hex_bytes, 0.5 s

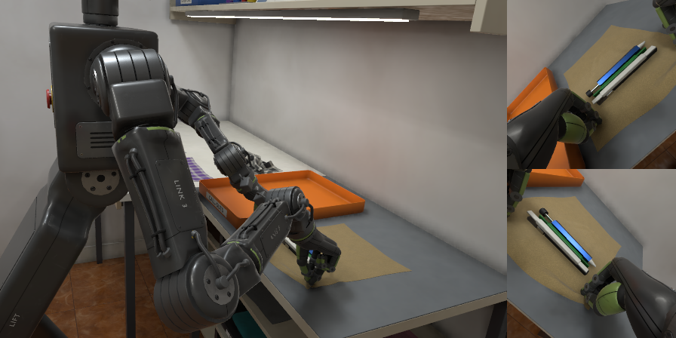R 163 503 827, 1 100 -2, 82 0 58, 0, tips 16 44 121, 25 46 124, 5 39 121, -11 43 56, -22 42 51. L 68 502 1029, -1 100 0, -97 -1 -25, 0, tips 16 -51 120, 26 -50 125, 5 -44 122, -10 -40 64, -21 -39 58. Base. Camera 1318, 2 30 95, 100 -7 0

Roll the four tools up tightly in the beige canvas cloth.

800800800800800800FFF8008008008008008008008008008008008008008008007F580D7B685E8038029368029078067FE6FD8057FF70580380180181C7FB801813800800800
